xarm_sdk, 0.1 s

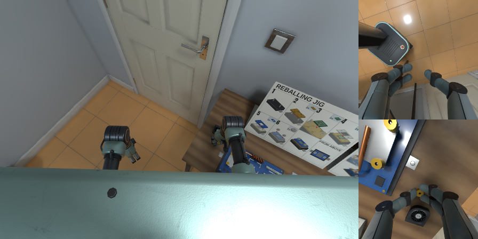R 392 -202 28, 0 0 -100, -2 100 0, 4, tips 0 -11 145, 12 10 146, -12 11 146. L 307 231 82, -3 3 -100, 77 64 -1, 24, tips 0 21 145, 12 -20 147, -12 -20 146. Base. Camera 114 2 872, 43 1 -90, 3 -100 0
right.set_servo_cartesian([392.2, -201.8, 28.1, 179.8, -0.1, -179.1])
right.set_gripper_position(29)
right.move_thumb(0.0, -11.1, 144.7)
right.move_index(11.5, 9.7, 146.1)
right.move_middle(-11.5, 10.8, 146.2)
left.set_servo_cartesian([306.8, 231.2, 81.7, -179.5, -2.4, 130.1])
left.set_gripper_position(160)
left.move_thumb(0.0, 20.9, 145.2)
left.move_index(11.5, -19.8, 146.6)
left.move_middle(-11.5, -20.3, 146.5)
base.move(0.0, 0.0, 0.0)

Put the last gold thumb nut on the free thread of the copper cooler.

right.set_servo_cartesian([392.0, -201.7, 48.3, 179.8, -0.2, -179.1])
right.set_gripper_position(0)
right.move_thumb(0.0, -2.7, 140.9)
right.move_index(11.5, 2.7, 143.1)
right.move_middle(-11.5, 4.3, 143.8)
left.set_servo_cartesian([306.6, 231.2, 81.8, -179.5, -2.3, 130.1])
left.set_gripper_position(162)
left.move_thumb(0.0, 21.0, 145.2)
left.move_index(11.5, -20.0, 146.8)
left.move_middle(-11.5, -19.9, 146.6)
